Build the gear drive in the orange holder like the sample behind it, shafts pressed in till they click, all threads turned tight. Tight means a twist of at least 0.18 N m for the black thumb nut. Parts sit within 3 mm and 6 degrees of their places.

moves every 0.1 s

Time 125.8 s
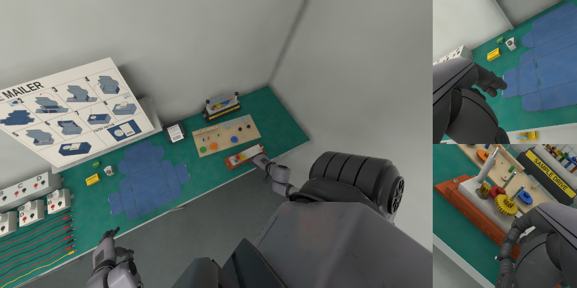C569 R561724300498600502444497582000t515541608i522555609m505544564r488542557l473539552e617627232 L402682208500600500574500433096t515512623i526395624m505394625r484394622l460398603e478644135

hold
R500497500
hold
hold
R500491500
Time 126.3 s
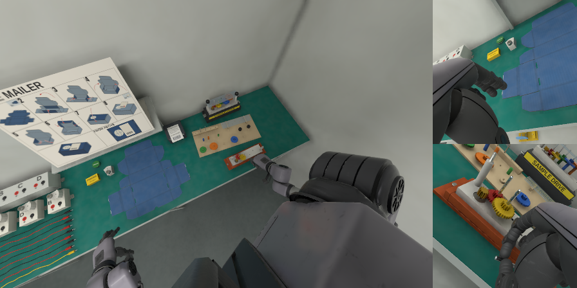C569 R561722300499600502444497583000t515541608i522555609m505544564r488542557l472539552e618626232 L402682208500600500574500433096t515512623i526395624m505394625r484394622l460398603e478644136

R499479500
R500462503
R500454506500503500500
R499464509500517500500
R498483511500532500500
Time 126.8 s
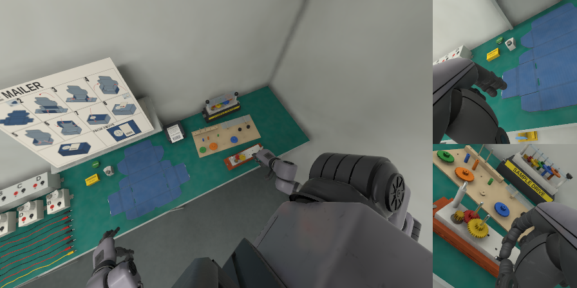C569 R561705303499600502457498590000t515541608i522555609m505544564r488542557l472539552e625618232 L402682208500600500574500433096t515512623i526395624m505394625r484394622l460398603e477644135

R495496514500541501500
R496500517499543500500
R497501520499544500500
R497501519500543500500
R496501519500544500500
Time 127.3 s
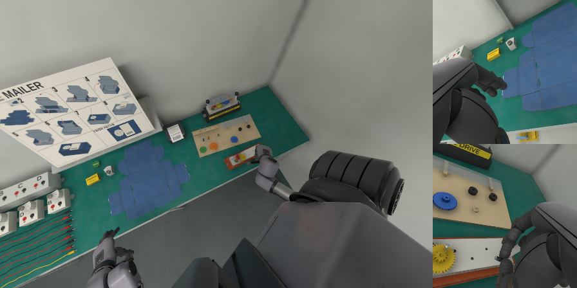C569 R559704312499600502529499596000t515541608i522555609m505544564r488542557l472539552e607633228 L402681208500600500574500433096t515512623i526395624m505394625r484394622l460398603e478644136

R496501519499544499500
R496501520499544499500
R496502519499543499500
R497505518499541500500
R497510517499538500500
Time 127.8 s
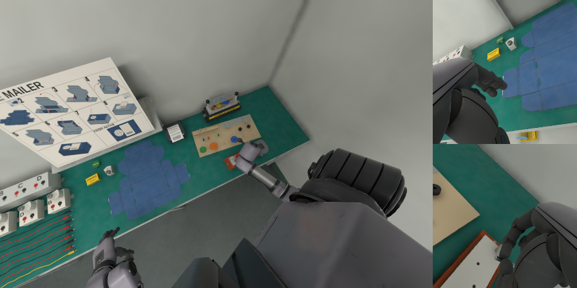C569 R558705320499600501583500556000t515541608i522555609m505544564r488542557l472539552e589647242 L402681208500600500574500433096t515512623i526395624m505394625r484394622l460398603e478644136

R498528511499525499500
R498545505
R499545500
R500530500
R500515501
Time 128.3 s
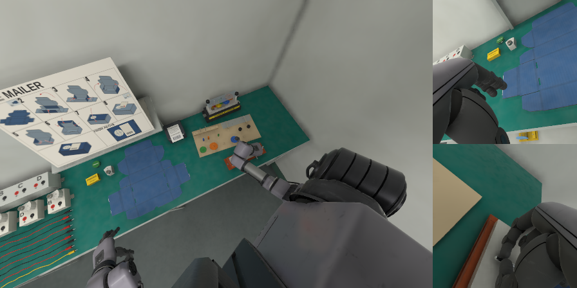C569 R558723323500600500593500537000t515541608i522555609m505544564r488542557l472539552e580651251 L402681208500600500574500433096t515512623i526395624m505394625r484394622l460398603e478644136

R500505500
hold
Ri500498499
Rt500502499i500498499
R500502500
R500504500
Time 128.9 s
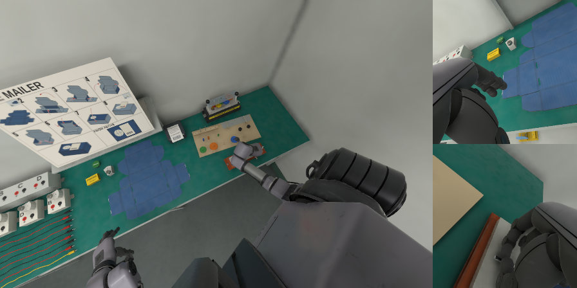C569 R557724323500600500593500537000t515543607i521553608m505544564r488542557l472539552e580651251 L402682208500600500574500433096t515512623i526395624m505394625r484394622l460398603e478644136

hold
R500500500
hold
hold
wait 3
Rt501500500i500499500m500500501r500500501l500500501
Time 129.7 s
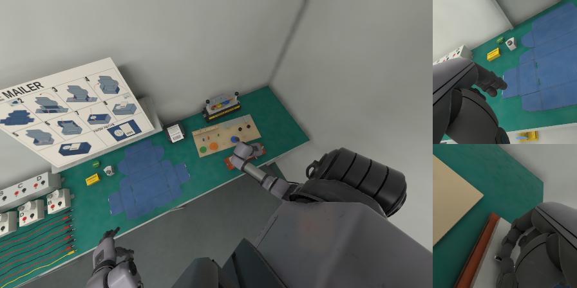C569 R557724323500600500593500537000t515543607i521553608m505544564r488542557l472539552e580651251 L402682208500600500574500433096t515512623i526395624m505394625r484394622l460398603e478644136

Rt500495501i500503501m500499505r500499505l500499504
Rt500490502i501507501m500498508l501498506
Rt500490502i501508502m500499508r500499506l500498506
Rt500493501i501507502r500499505
Rt500497500i500505501l500500502
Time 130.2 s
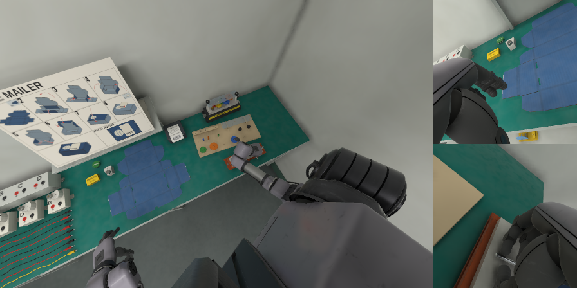C569 R557724323500600500593500537004t516533609i522561610m505543573r489540564l473537559e580651251 L402682208500600500574500433096t515512623i526395624m505394625r484394622l460398603e478644136

Ri500501500
Ri500499500
hold
hold
R500494500
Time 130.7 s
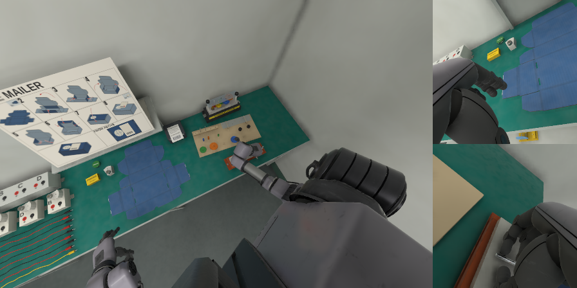C569 R557724323500600500593500537006t515531609i522561610m505543574r489540566l473537560e580651251 L402682208500600500574500433096t515512623i526395624m505394625r484394622l460398603e478644136

R500486499
R502475497
R506469492
R514475483
R520485475
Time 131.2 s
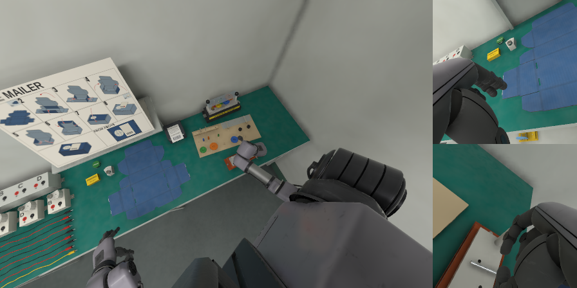C569 R561712319500600500593500537006t515532609i522561610m505543574r489540566l473537560e585649247 L402682208500600500574500433096t515512623i526395624m505394625r484394622l460398603e478644135

R519493475
R513496484
R506498493
hold
hold
hold
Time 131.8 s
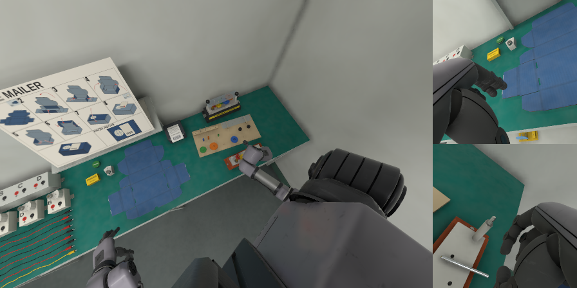C569 R566710313500600500593500537006t515532609i522561610m505543574r489540566l473537560e592646240 L402681208500600500574500433096t515512623i526395624m505394625r484394622l460398603e478644136

hold
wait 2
R500491500
R500481499500498500500
R499476497500488500500
R499477495500477500500
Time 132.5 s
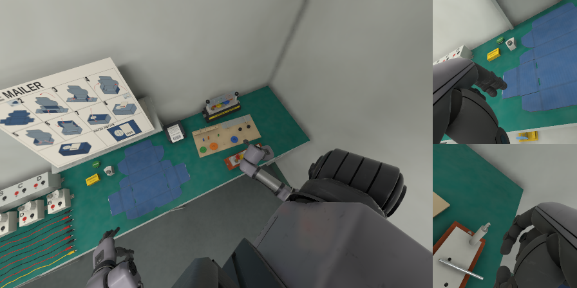C569 R566705312500600500592500540006t515532609i522561610m505543574r489540566l473537560e593644238 L402682208500600500574500433096t515512623i526395624m505394625r484394622l460398603e478644135

R499483494500467500500
R499488495500461500500
R499492496501458500500
R499492495501457500500
R499492494500456501500
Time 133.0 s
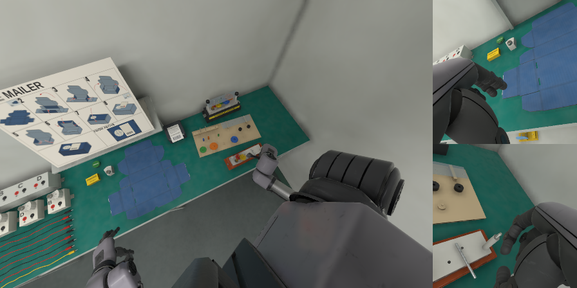C569 R565698310501600500544500590006t515532609i522561610m505543574r489540566l473537560e607633227 L402681208500600500574500433096t515512623i526395624m505394625r484394622l460398603e478644135

R499492494500457501500
R499492495500458501500
R498493494500459501500
R499494495500467501500
R499497496500477501500
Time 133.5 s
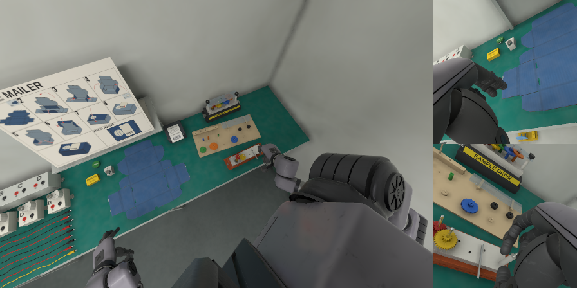C569 R564694307501600500476500597006t515532609i522561610m505543574r489540566l473537560e629614236 L402682208500600500574500433096t515512623i526395624m505394625r484394622l460398603e478644135

R499503496500482499500
R499508495501482497500
R499514493502477495500
R498516492504471495500
R498517491506468495500
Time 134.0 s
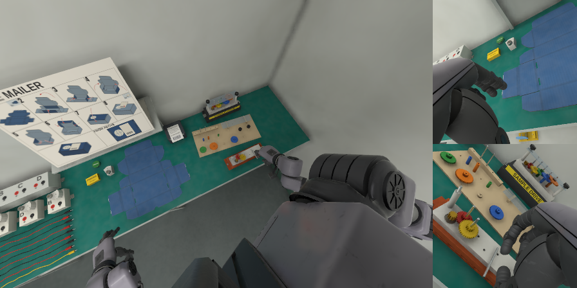C569 R564698304506600505440500580006t515532609i522561610m505543574r489540566l473537560e633611240 L402681208500600500574500433096t515512623i526395624m505394625r484394622l460398603e478644136

R499515492508468495500
R499514493509469496500
R500512494511470497500
R501510495512471498500
R501509495514471498500
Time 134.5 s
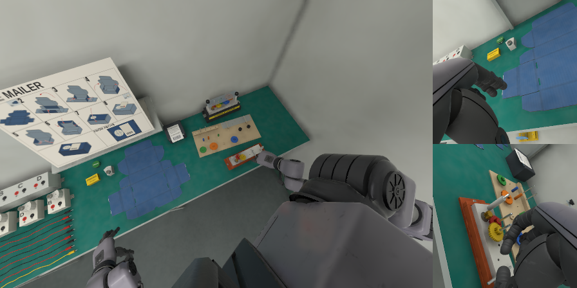C569 R563705301505597526407495537006t515532609i522561610m505543574r489540566l473537560e633611239 L402682208500600500574500433096t515512623i526395624m505394625r484394622l460398603e478644136

R501508497516472499500
R501506498517474500500
R501503500519476500500
R503501500521476500500
R503500501522478501500
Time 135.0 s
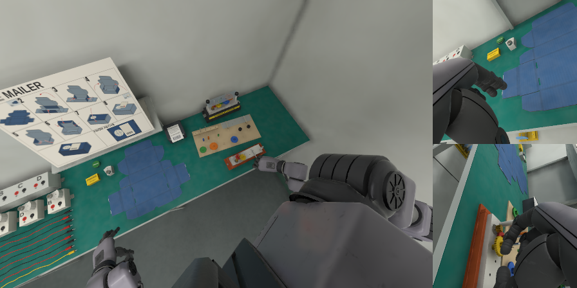C569 R563707301487583554401492489006t515532609i522561610m505543574r489540566l473537560e632611239 L402682208500600500574500433096t515512623i526395624m505394625r484394622l460398603e478644136

R504498501523479501500
R504496502524481501500
R505494502525482501500
R505491503527484501500
R506489503528486501500
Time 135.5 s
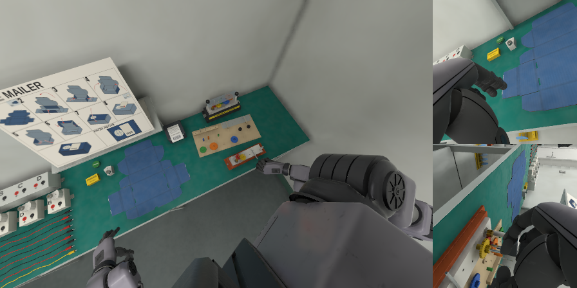C569 R565703303464554576410503456006t515532609i522561610m505543574r489540566l473537560e633611239 L402682208500600500574500433096t515512623i526395624m505394625r484394622l460398603e478644136

R508488503529488501500
R510487503529489501500
R509488502525492501500
R507491502519495500500
R503501502510498500500
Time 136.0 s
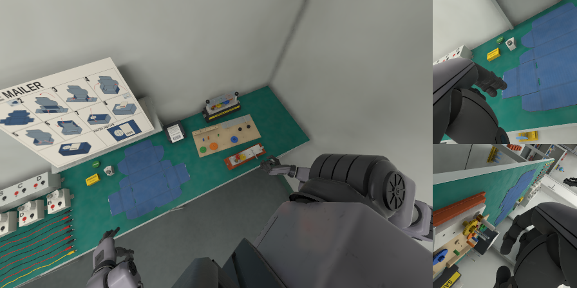C569 R568696305450517585419524447006t515532609i522561610m505543574r489540566l473537560e632611239 L402682208500600500574500433096t515512623i526395624m505394625r484394622l460398603e478644135

R500512502504499500500
R498526503
R497537504
R496542505
R495540505
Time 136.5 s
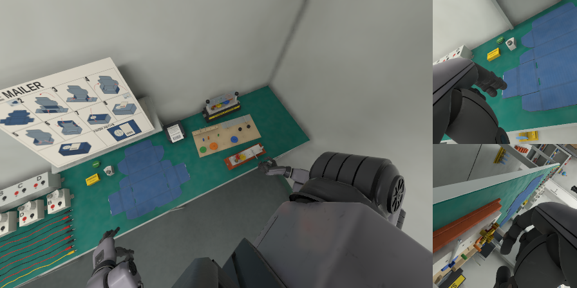C569 R567709306449513585419525447006t515532609i522561610m505543574r489540566l473537560e622625240 L402681208500600500574500433096t515512623i526395624m505394625r484394622l460398603e478644136

R496533506
R496525507
R497518507
R497514506
R498508504
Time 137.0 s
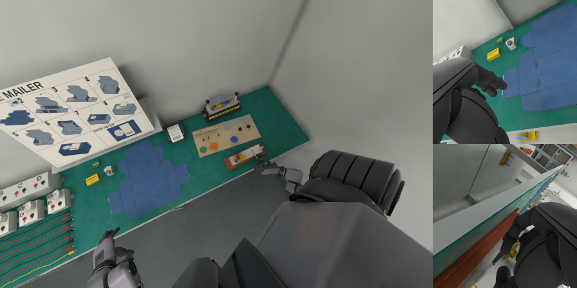C569 R565722310449513585419525447006t515532609i522561610m505543574r489540566l473537560e612635245 L402682208500600500574500433096t515512623i526395624m505394625r484394622l460398603e478644136

hold
R500500500
hold
hold
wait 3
R499500504
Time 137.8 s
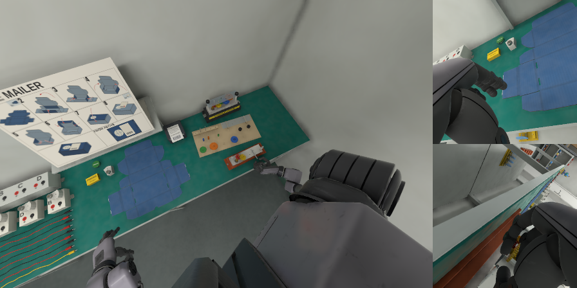C569 R565722310449514585419525447006t515532609i522561610m505543574r489540566l473537560e611636245 L402682208500600500574500433096t515512623i526395624m505394625r484394622l460398603e478644136

R497501508
R496501511
R495501511t500502500i500498500
R496501510t500505500i499495500
R496500509i500495500
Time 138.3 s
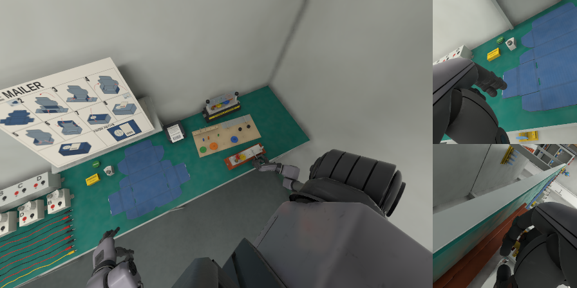C569 R563723315449514585419526447003t515533609i522559610m505543574r489540566l473537560e610637248 L402682208500600500574500433096t515512623i526395624m505394625r484394622l460398603e478644136

Rt500504500i499494500
R499500502t500503500i499494500
Rt500503500i499494500
Rt500499499i500499499
Rt501502498i500498497r500500499l500500499
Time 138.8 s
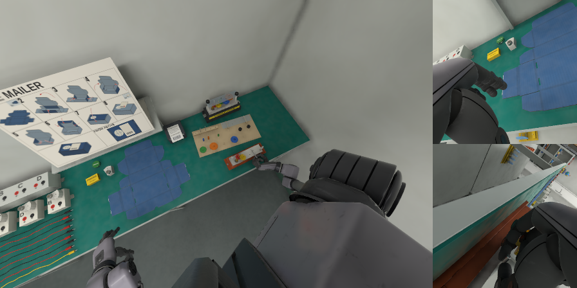C569 R563723316449514585419525447000t515536609i521553610m505543574r489540566l473537560e609638249 L402682208500600500574500433096t515512623i526395624m505394625r484394622l460398603e478644136

Rt501504497i500496496m500500497r500500497l500500497
hold
Rt501505498m500500497r500500497l500500497
Rm500500497r500500497l500500498
Rm500500497l500500498
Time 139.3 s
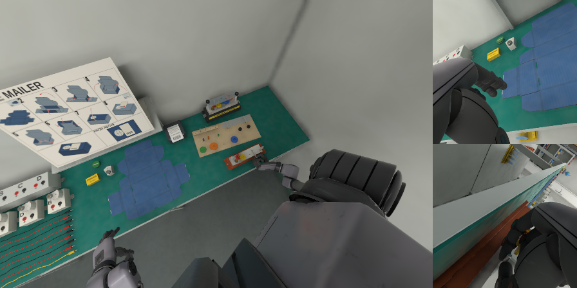C569 R563723316449514585419525447000t515537608i521552609m505543569r489540561l473537555e609638249 L402682208500600500574500433096t515512623i526395624m505394625r484394622l460398603e478644136

R500499500m500500497r500500497l500500498
R500491499
R501481498m500500497r500501497l500501498
R506466492
R510455486
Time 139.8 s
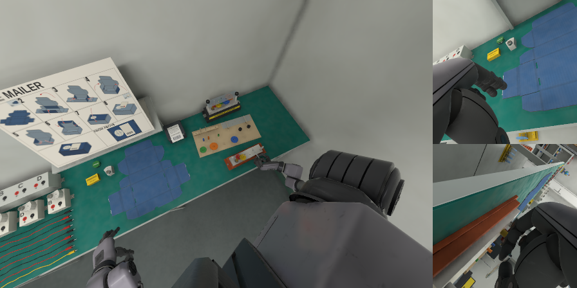C569 R564713314449514585419526447000t515537608i521552609m505543565r488541558l473538553e616632246 L402681208500600500574500433096t515512623i526395624m505394625r484394622l460398603e478644135

R512449481m500501498r500501498l500501499
R512450481
R508461485
R505473490500500501500m500501499r500501499l500501499
R500489498495501501500
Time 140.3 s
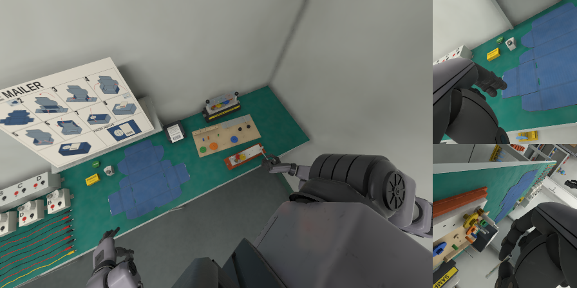C569 R568693307449515585419525447000t515537608i521552609m505545563r488542556l472539552e633611241 L402682208500600500574500433096t515512623i526395624m505394625r484394622l460398603e478644135

R495499505488503501500
R491506510481505501500
R488508513476507502500
R487507513473509502500
R486505512473510502500
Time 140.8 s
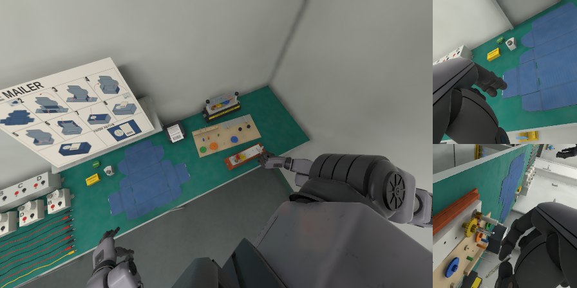C569 R563697312458546578413503451000t515537608i521552609m505545563r488543555l472540551e635610247 L402681208500600500574500433096t515512623i526395624m505394625r484394622l460398603e478644136

R487504510473511501500
R488503509473512501500
R488501509474514501500
R488499509474515501500
R488498508475515501500
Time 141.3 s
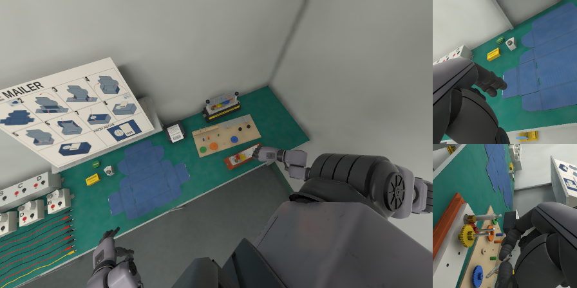C569 R558699315471575560405485473000t515537608i521552609m505545563r488543555l472540551e636609255 L402682208500600500574500433096t515512623i526395624m505394625r484394622l460398603e478644136

R489496508476516501500
R489495507477517501500
R489494506478518501500
R489493506479518500500
R489491506480519500500
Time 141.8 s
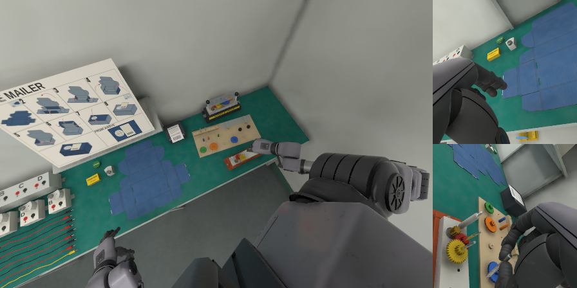C569 R552698318485595529403481514000t515537608i521552609m505545563r488543555l472540551e636609263 L402682208500600500574500433096t515512623i526395624m505394625r484394622l460398603e478644136

R489490506480521501500
R489489506481522501500e501499517
R489488506482523502500
R490487506483522502500
R492489505487519502500
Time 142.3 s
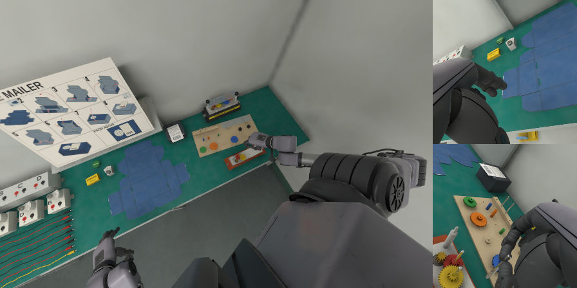C569 R547691320489599502417490554000t515537608i521552609m505545563r488543555l472540551e636607271 L402681208500600500574500433096t515512623i526395624m505394625r484394622l460398603e478644135

R494492504491514501500
R496495502495508500500
R499498500
hold
hold
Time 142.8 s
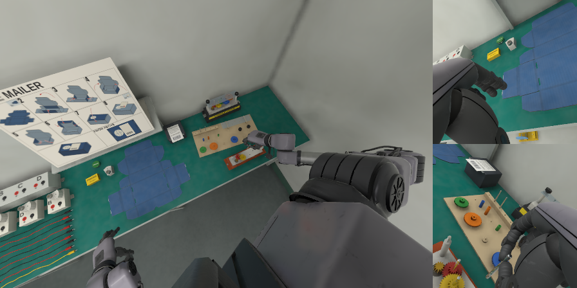C569 R546690320489599497423493563000t515537608i521552609m505545563r488543555l472540551e635607274 L402682208500600500574500433096t515512623i526395624m505394625r484394622l460398603e478644135

hold
hold
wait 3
R500509500498500500500
R500518500496500499500
R499527500495500499500
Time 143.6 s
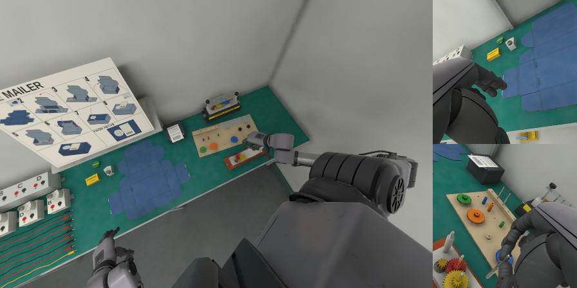C569 R546695320489599493422496563000t515537608i521552609m505545563r488543555l472540551e634611271 L402681208500600500574500433096t515512623i526395624m505394625r484394622l460398603e478644136

R500530500495500498500
R500529500496500499500
R500527499
R500523499
R500520499
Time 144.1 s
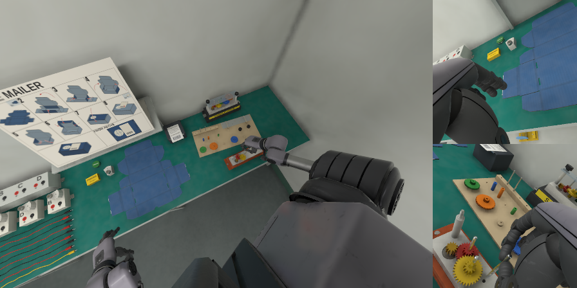C569 R546707320490599489422499563000t515537608i521552609m505545563r488543555l472540551e625624263 L402681208500600500574500433096t515512623i526395624m505394625r484394622l460398603e478644136

R500511500
R500504501
hold
hold
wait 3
R500501500
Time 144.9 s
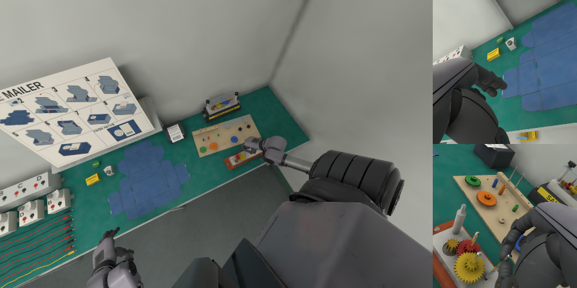C569 R546710320490599489422499563000t515537608i521552609m505545563r488543555l472540551e624626262 L402681208500600500574500433096t515512623i526395624m505394625r484394622l460398603e478644136

R500503500
R500505500
R500506500
R500506500
R500506500
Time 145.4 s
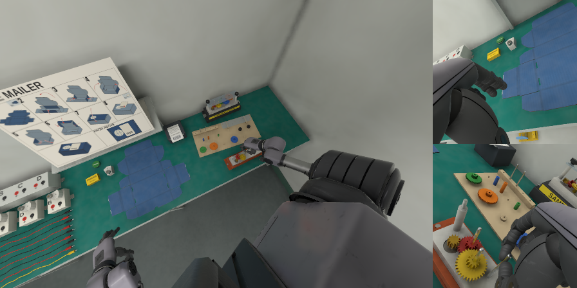C569 R546713320490599489422499563000t515537608i521552609m505545563r488543555l472540551e622627261 L402681208500600500574500433096t515512623i526395624m505394625r484394622l460398603e478644136

R500506500
R500504500
R500502500500499499500
Ri500497499
R500500500500500500500
